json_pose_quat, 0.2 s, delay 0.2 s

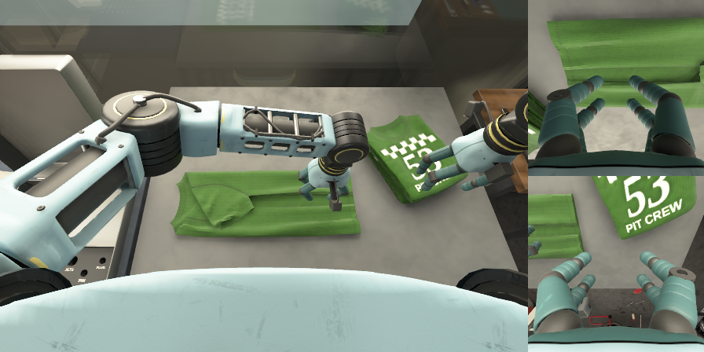R 332 -364 200, 0 1 -100, 0 -100 -1, 64, tips 18 -40 131, 19 39 131, -19 39 131, -19 -40 131. L 353 -137 87, 0 0 -100, 0 100 0, 33, tips 19 25 131, 19 -25 131, -19 -25 131, -19 24 131. Base. Head 0 64. Camera 115 -2 658, 43 0 -90, 0 -100 0
{"right": {"position": [0.332, -0.364, 0.200], "rotation": [0.003, -1.000, -0.001, -0.001], "gripper": 0.064, "thumb": [0.018, -0.040, 0.131], "index": [0.019, 0.039, 0.131], "middle": [-0.019, 0.039, 0.131], "ring": [-0.019, -0.040, 0.131]}, "left": {"position": [0.353, -0.137, 0.087], "rotation": [0.001, -0.002, 1.000, -0.002], "gripper": 0.033, "thumb": [0.019, 0.025, 0.131], "index": [0.019, -0.025, 0.131], "middle": [-0.019, -0.025, 0.131], "ring": [-0.019, 0.024, 0.131]}, "base": [0.000, 0.000, 0.000], "head": [0.001, 1.120]}

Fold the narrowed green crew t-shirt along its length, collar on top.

{"right": {"position": [0.332, -0.362, 0.201], "rotation": [0.002, -1.000, -0.001, 0.000], "index": [0.019, 0.040, 0.131], "middle": [-0.019, 0.040, 0.131]}, "left": {"position": [0.353, -0.135, 0.087], "rotation": [0.001, -0.003, 1.000, -0.003], "gripper": 0.034, "thumb": [0.019, 0.025, 0.132], "ring": [-0.019, 0.025, 0.131]}, "base": [0.000, -0.039, 0.000]}
